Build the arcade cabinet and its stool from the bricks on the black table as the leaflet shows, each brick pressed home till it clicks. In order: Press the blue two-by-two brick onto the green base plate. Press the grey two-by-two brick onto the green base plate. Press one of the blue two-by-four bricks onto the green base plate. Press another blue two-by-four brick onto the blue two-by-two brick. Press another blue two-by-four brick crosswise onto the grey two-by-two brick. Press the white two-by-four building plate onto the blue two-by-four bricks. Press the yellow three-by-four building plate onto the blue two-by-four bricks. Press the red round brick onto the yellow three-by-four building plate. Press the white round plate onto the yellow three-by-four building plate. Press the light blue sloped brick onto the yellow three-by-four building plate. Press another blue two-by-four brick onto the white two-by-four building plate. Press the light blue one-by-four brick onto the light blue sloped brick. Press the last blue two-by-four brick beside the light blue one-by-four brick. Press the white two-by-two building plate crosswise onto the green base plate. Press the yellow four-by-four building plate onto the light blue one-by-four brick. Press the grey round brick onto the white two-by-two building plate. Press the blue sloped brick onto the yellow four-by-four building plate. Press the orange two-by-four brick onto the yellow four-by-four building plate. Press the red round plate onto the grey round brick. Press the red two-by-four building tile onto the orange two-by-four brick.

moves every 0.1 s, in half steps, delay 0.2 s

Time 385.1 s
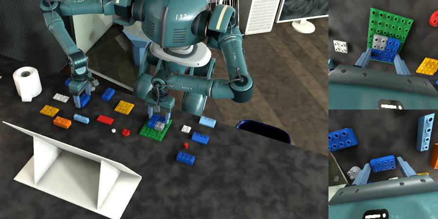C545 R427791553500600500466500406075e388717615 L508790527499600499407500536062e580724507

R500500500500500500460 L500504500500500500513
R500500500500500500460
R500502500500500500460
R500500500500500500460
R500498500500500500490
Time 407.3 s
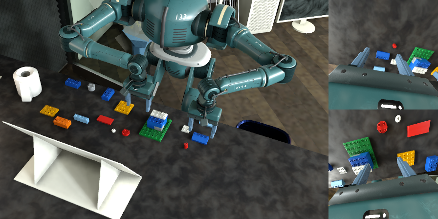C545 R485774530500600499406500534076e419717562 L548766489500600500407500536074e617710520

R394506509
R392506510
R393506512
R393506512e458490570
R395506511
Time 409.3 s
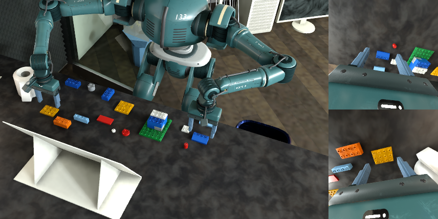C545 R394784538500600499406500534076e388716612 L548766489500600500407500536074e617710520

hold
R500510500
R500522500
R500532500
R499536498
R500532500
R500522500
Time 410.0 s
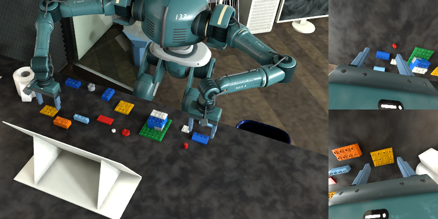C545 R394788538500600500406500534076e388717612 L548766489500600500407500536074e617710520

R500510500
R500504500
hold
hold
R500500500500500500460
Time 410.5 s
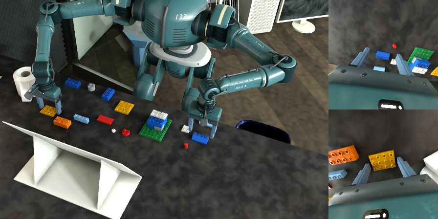C545 R394793538500600499406500534076e389719611 L548766489500600500407500536074e617710520

R500500500500500500460
R500500500500500500460
R500500500500500500460
R500498500500500500490
R500486500500500500490
R504470498500500500490
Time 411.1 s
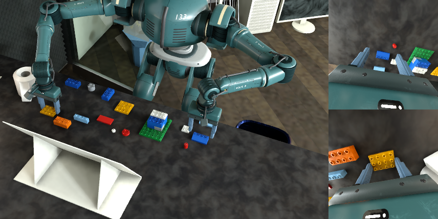C545 R394793538500600499406500534063e389719611 L548766489500600500407500536074e617710520

R518456495
R535450493
R563454486
R588464482
R601478480
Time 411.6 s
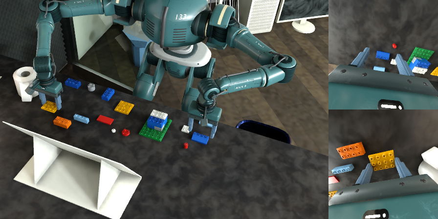C545 R398784537500600499406500534063e388716611 L548766489500600500407500536074e617710520

R604488478e512498450
R606494477e515494444
R607494479e520496439
R607494479e525506437
R605494480e530508434
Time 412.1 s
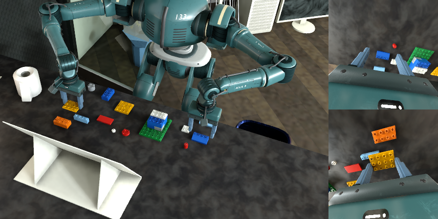C545 R424778532499600499406499534063e391715600 L548766489500600500407500536074e617710520

R605494480e535504431
R607494479e543502427
R607496479e549500426
R605494480e552502431
R605494480e559504432
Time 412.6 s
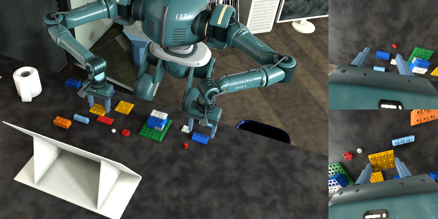C545 R452777528499600499406499534063e400716582 L548766489500600500407500536074e617710520

R607494479e566504433 L500500500
R607494479e571504437
R605492480e575500441
R601496482
R595502483
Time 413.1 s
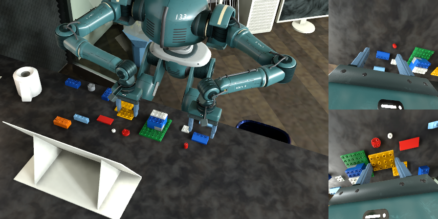C545 R480775523499600500406499534063e417717564 L548766489500600500407500536074e617710520

R579506487
R564512493
R542518498
R522520502
R508514502
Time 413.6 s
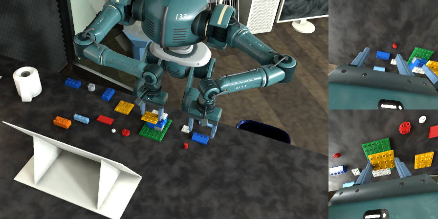C545 R503776519499600499406499534063e436718553 L548766489500600500407500536074e617710520

hold
R500500500
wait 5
R501502502
R501506502
R501506502
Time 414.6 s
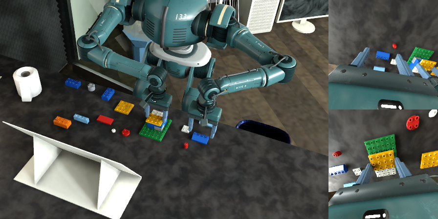C545 R506779519500600499406500534063e438719552 L548766489500600500407500536074e617710520

R501504502
R501504502
hold
R500504500
R500506500
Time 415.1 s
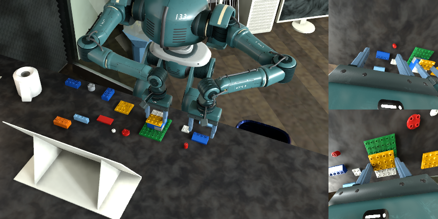C545 R506780520500600499406500534063e438720552 L548766489500600500407500536074e617710520

R500512500
R498518501
R498524501
R498530501
R498530501
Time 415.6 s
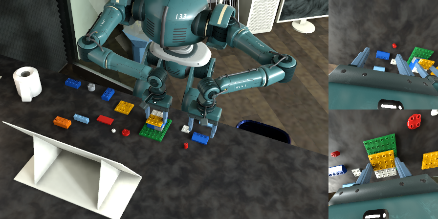C545 R506781520500600499406500534063e438720552 L548766489500600499407500536074e617710520

R498524501
R498516501
R498506501
R498504501
hold
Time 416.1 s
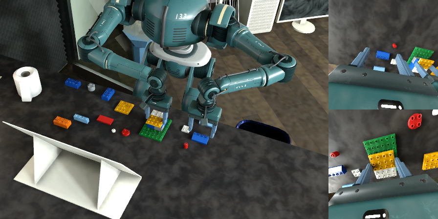C545 R506781520500600499406500534063e438721552 L548766489500600499407500536074e617710520

hold
hold
R500502500502500499512 L500500500500500500460
L500500500500500500460
L500500500500500500460
R498498501 L498502501500500500465
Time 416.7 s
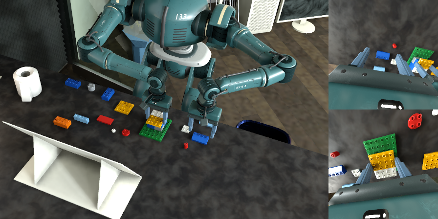C545 R506782520500600499406500534066e438721552 L548766489500600500407500536072e617710520

R498486501 L492510502
R493472499 L483522507
R473462501 L470538512
R452460503 L461554516
R428464505 L459560517
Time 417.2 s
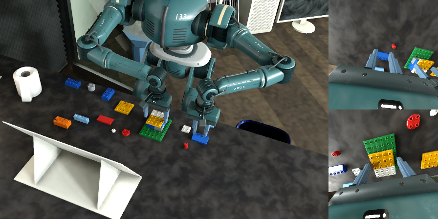C545 R506779520500600499406500534075e437719553 L546768490500600500407500536028e616710520

R410470505 L465556514
R395478504 L472544511
R394484505 L481530508
R394486505501500502500 L492516502
R395484507
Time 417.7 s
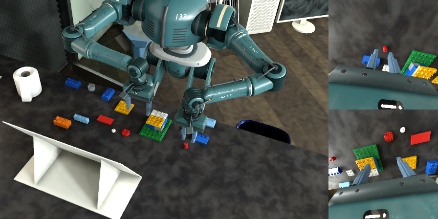C545 R486770521500600499406500534075e421715561 L537782494500600500407500536028e608716515

R396486506
R404488507
R419490505
R434494504
R449498502
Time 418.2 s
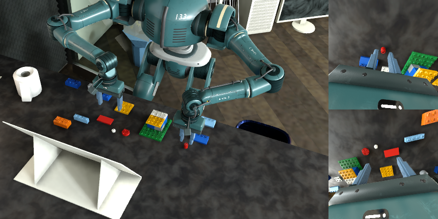C545 R458766522500600499406500534075e405713575 L536784494500600500407500536028e607717515

R465502503
R483502502
hold
hold
R502500499
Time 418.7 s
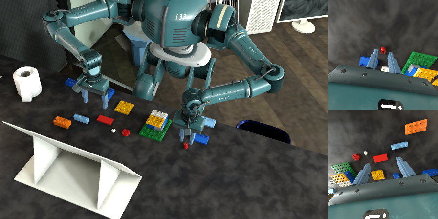C545 R446766522500600500406500534075e400712582 L536784494500600500407500536028e607717515

hold
hold
L498510501
L498518501
L500526500
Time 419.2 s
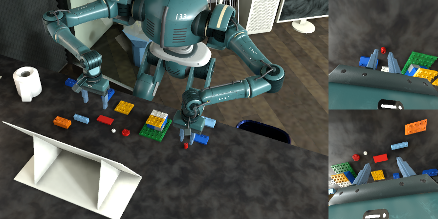C545 R446766522499600500406500534075e400712582 L536784494500600500407500536028e607717515

L502528499
L500526500e497506499
L500520500e496498497
Le500502500
hold
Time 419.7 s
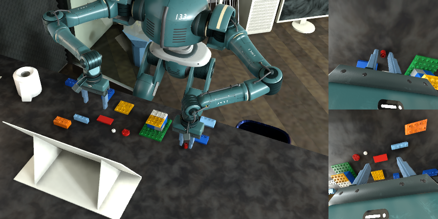C545 R446766522499600500406500534075e400712582 L536791494500600500407500536028e607719515

hold
hold
L500500500500498500472
hold
L500500500500500500500
hold
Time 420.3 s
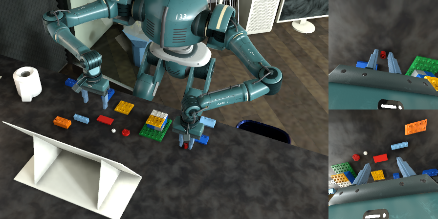C545 R446766522499600500406500534075e400712582 L536791494500600500407500536025e607720515

L500498500
L500486500
L496470502
L484454509
L469442519
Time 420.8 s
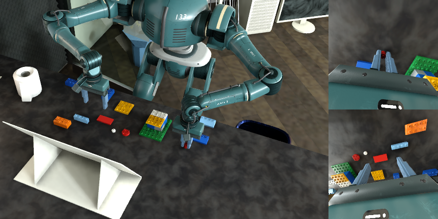C545 R446766522499600500406500534075e400712582 L536790494500600500407500536014e607719515

L446442531e460476481
L425448543e443476474
Re500494500 L413458549e426480472
L408466552
L408474552
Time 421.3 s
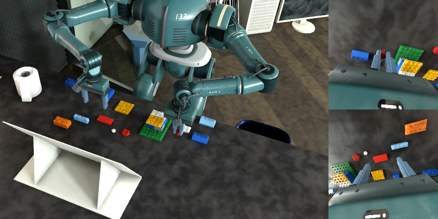C545 R446766522499600500406499534075e400712582 L525776500500600499407500536014e599714511

L413486549
L426500540
L444516530
L469526519
L488528507
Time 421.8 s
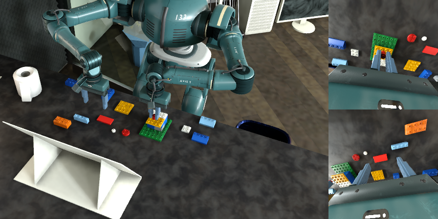C545 R446766522499600500406499534075e400712582 L501771513500600500407500536014e576713506

L498518501
hold
hold
L500500500
hold
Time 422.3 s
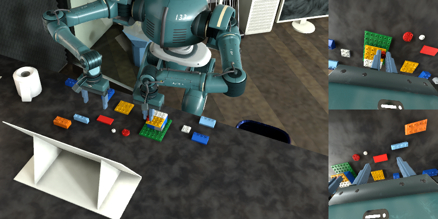C545 R446766522499600500406500534075e400712582 L497776515500600500407500536014e572716506

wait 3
L500502500
L500506500
L500506500
L500504500
L500502500
L500502500
L500504500
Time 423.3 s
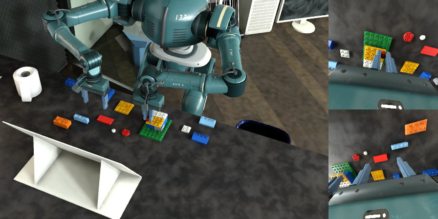C545 R446766522499600500406500534075e400712582 L497777515500600500407500536014e572716506

L500506500
L500506500
L500506500
L500506500
hold
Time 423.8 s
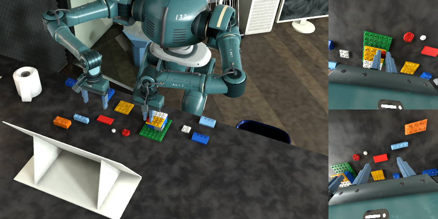C545 R446766522499600500406500534075e400712582 L497778515500600500407500536014e572717506

hold
L500508500
L500510500
hold
hold
L500506500
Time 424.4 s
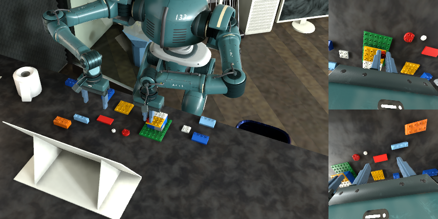C545 R446766522499600500406499534075e400712582 L497779515500600500407500536014e572717506

L500504500
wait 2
R500500500500500500460 L500502500500500500540
R500500500500500500460 L500500500500500500540
R500500500500500500460 L500500500500500500540
R502500499500500500468 L500498500500500500540
R508504493 L500488500500500500540
R518510488 L504474500e506482499
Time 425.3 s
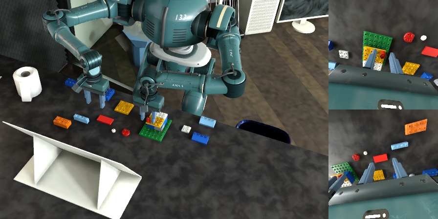C545 R446766522499600500406499534046e400712582 L497779515500600500407500536040e572717506

R531522481 L518460504e520470499
R543532475 L536456508
R552542470 L563470512
R554546469 L584486516
R548548474 L596504519
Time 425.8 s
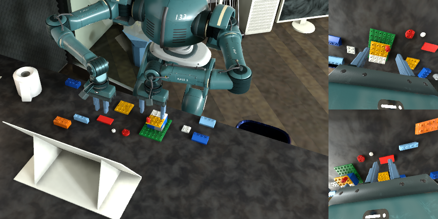C545 R453770519499600500406500534027e404714576 L501771516500600500407500536076e576712506

R535544481 L599514519
R518538488 L602520520
R509528495 L599522519
R504516498 L599522519
L599522519
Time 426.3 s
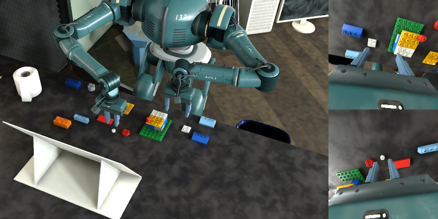C545 R463782513499600500406499534027e413720568 L529772522499600499407499536076e601713512

L595522519
L585524518
L569526515
L553526510
L535526506
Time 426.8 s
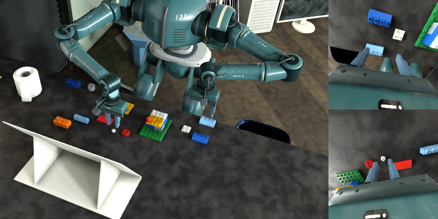C545 R464784512500600500406500534027e413721568 L553778527499600499407500536076e626715529

L517524502
L505514502
hold
L500500500
hold
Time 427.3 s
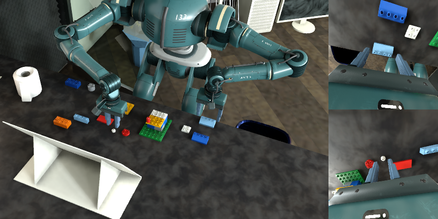C545 R464784512500600500406500534027e413721568 L560784528500600499407500536076e633715537

R500502500
R500508500
R500518500
R502526499500498500500
R502530499
R500526500
R498520501
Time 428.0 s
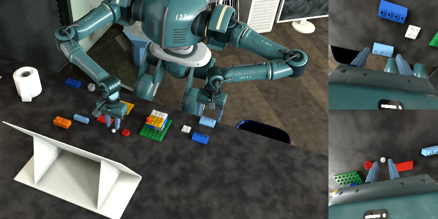C545 R464787512500600500406500534027e413722568 L560784528500600500407500536076e633715537

R500510500
hold
R500500500
hold
R500500500500500500472
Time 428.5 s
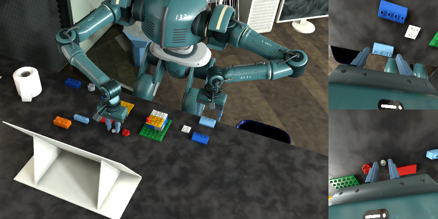C545 R464791512500600500406500533027e414724568 L560784528500600499407500536076e633715537

hold
hold
hold
hold
hold
R500498500
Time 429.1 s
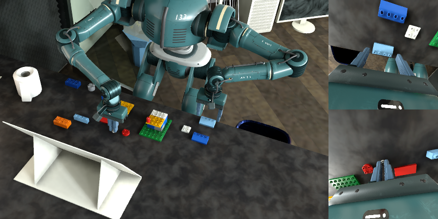C545 R464791512500600500406500533008e414724568 L560784528500600499407500536076e633715537

R500486500
R502470499
R507452501
R518438499
R542430498
R567432498
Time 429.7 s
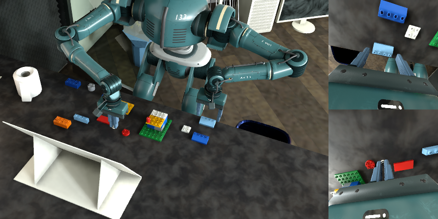C545 R465784512500600499406500533008e413722567 L560784528500600500407500536076e633715537

R586444499
R597460498
R604472499
R606478498
R601490498
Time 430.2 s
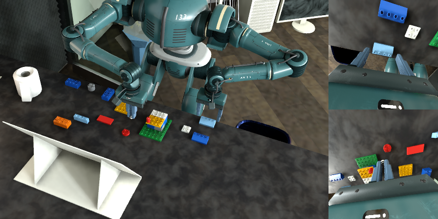C545 R485769512499600500406499533008e423715559 L560784528500600500407500536076e633715537

R592504498
R570526499
R545540499
R522540499
R506532499
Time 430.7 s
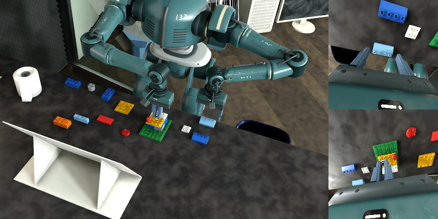C545 R508770512499600500406499533008e442714550 L560784528500600499407500536076e633715537

R500518500
hold
hold
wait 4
R500504500
R500508500
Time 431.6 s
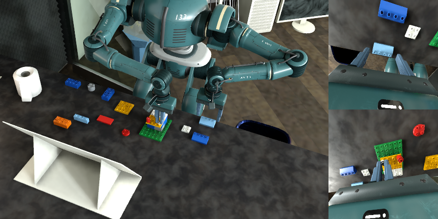C545 R510776512499600499406500533008e445718550 L560784528500600499407500536076e633715537

R500508500500502500500
R500504500
R500502500
R500502500 L500502500
R500504500 L500510500
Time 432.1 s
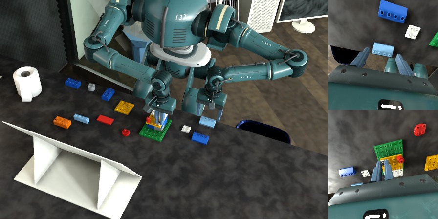C545 R510777512499600499406500534008e445719550 L560784528500600500407500536076e633715537

R500506500 L500518500
R500506500 L501526497500502500500
R500506500 L501530497e494502494
R500508500 L500528500
L500520500
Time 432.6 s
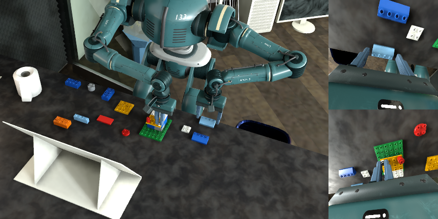C545 R510778512499600499406500534008e445719550 L560788528500600500407500537076e633716536

hold
hold
L500500500
R500502500
hold
R500506500
R500508500
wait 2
R500504500
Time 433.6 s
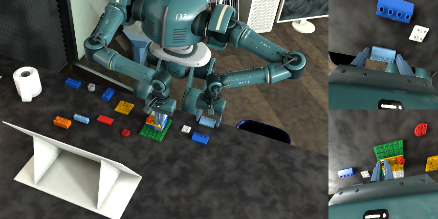C545 R510778512499600499406500534008e445719550 L560792528500600499407500537076e632717535

R500500500
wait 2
R500500500500500500519 L500500500500500500460
L500500500500500500460
L500500500500500500460
L500500500500500500460
L500500500500500500490
L500500500500500500490
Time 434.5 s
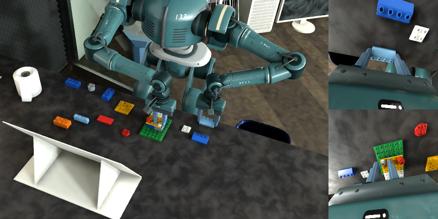C545 R510778512499600499406500534027e445719550 L560792528500600500407500537063e632717535

L500500500500500500490
R500498500
R500490500
R498476501
R489462508 L497494499
R474452519 L493482499
R452458533 L478470498
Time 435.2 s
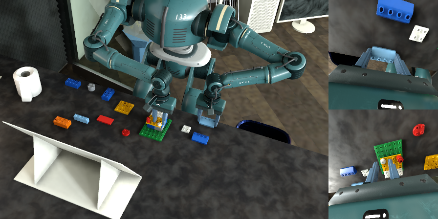C545 R510775512499600499406500534027e445718550 L560792528500600500407500537062e632717535

R427474551 L458462498
R414492560 L436458496
R409504563 L418454494
R408512565 L408454493e408488427
R406514566 L403456493500498500500
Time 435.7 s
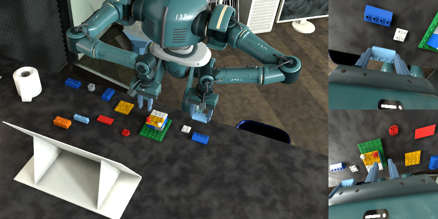C545 R493768524499600499406500534027e428714557 L549782527500600499407500537062e626716528

R408514565 L401458494
R408514565 L400460495
R408514565 L399466491501500502500
R406514566e433498604 L403478489
R407514564e440494612 L417498486
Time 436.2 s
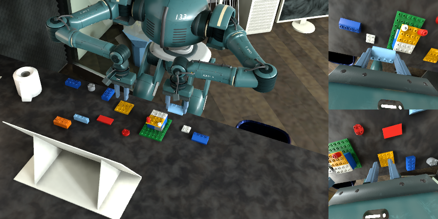C545 R470771539500600499406500534027e404715576 L525772525500600500407500536062e599713511

R407514564e452496617 L441522484
R408514565e459498627 L466536484
R409512567e472494629 L484536488
R408512565 L495524491
R406512566 L500512496
